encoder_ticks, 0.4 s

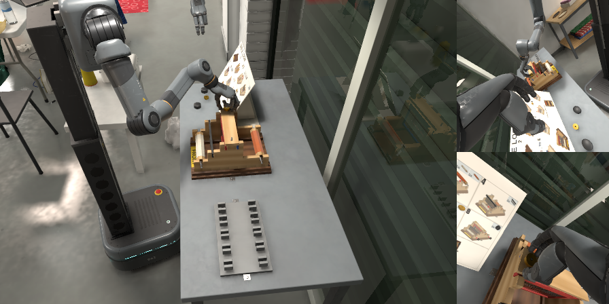R joints 5 31 -44 111 -11 -82 76, 489 -168 211, 0 0 -100, 90 -43 0, 35, tips 17 21 124, 26 73 125, 6 72 125, -13 40 66. L joints 40 77 -39 105 120 -71 -72, 512 237 391, 7 -8 -99, 16 98 -7, 52, tips 17 -12 124, 27 -81 125, 6 -81 125, -13 -40 66. Torso joints 899. Base. Camera 43 -1276 1105, 27 66 -70, 93 -38 0
2102,2397,1552,3308,1926,1115,2916,35,17,21,124,26,73,125,6,72,125,-13,40,66,2504,2920,1601,3247,3413,1245,1227,52,17,-12,124,27,-81,125,6,-81,125,-13,-40,66,899,0,0,2048

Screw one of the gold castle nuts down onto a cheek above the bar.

2162,2668,1512,3374,2299,1501,2458,35,17,21,124,26,73,125,6,72,124,-13,40,66,2505,2919,1600,3245,3412,1244,1227,52,17,-13,124,27,-81,125,6,-81,125,-13,-40,66,899,0,0,2048
